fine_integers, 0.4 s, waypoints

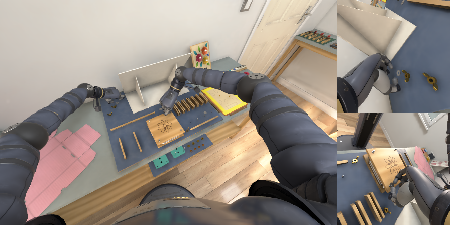R 547 -67 66, 9 10 -99, -76 65 0, 4, tips 18 33 107, 18 59 108, 6 44 65, -10 41 58, -22 41 52. L 715 257 20, 35 13 -93, -34 94 0, 18, tips 17 -24 106, 17 -70 107, 6 -44 75, -10 -40 66, -22 -39 60. Base. Head -8 53. Camera 124 -10 632, 59 -8 -80, -13 -99 0
54659,-6698,6600,-12689,27385,846,393,1758,3282,10659,1847,5910,10795,637,4441,6482,-1043,4139,5783,-2184,4109,5216,71506,25704,1970,-4757,27241,958,1792,1671,-2394,10643,1716,-7005,10740,613,-4369,7455,-1002,-4007,6636,-2164,-3904,5983,0,0,0,-1342,9309

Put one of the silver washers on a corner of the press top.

54651,-6626,5637,-12690,27378,839,50,1763,3575,10513,1920,5495,10578,638,4450,6484,-1061,4157,5774,-2123,4026,5263,71499,25704,1982,-4757,27239,959,1814,1676,-2395,10644,1718,-7015,10740,614,-4369,7490,-1004,-4011,6673,-2115,-3908,6033,-3,0,2,-1314,9306
